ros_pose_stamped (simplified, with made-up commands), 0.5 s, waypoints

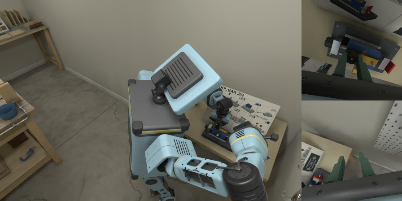R 459 -260 324, 63 -14 -77, -23 -97 -1, 34. L 424 89 107, 0 0 -100, 77 -64 0, 23. Base. Camera -102 -642 1125, 8 72 -69, 99 -15 -5
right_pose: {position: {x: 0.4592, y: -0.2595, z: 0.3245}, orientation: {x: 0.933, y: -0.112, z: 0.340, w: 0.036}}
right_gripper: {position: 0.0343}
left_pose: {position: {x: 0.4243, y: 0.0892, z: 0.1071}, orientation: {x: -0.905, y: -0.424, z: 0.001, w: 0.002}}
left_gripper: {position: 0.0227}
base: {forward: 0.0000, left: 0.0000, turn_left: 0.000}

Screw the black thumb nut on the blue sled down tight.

right_pose: {position: {x: 0.4594, y: -0.2595, z: 0.3243}, orientation: {x: 0.933, y: -0.112, z: 0.340, w: 0.036}}
left_pose: {position: {x: 0.4233, y: 0.0891, z: 0.1061}, orientation: {x: -0.994, y: 0.110, z: 0.001, w: 0.000}}
left_gripper: {position: 0.0127}
base: {forward: -0.0001, left: 0.0000, turn_left: 0.000}
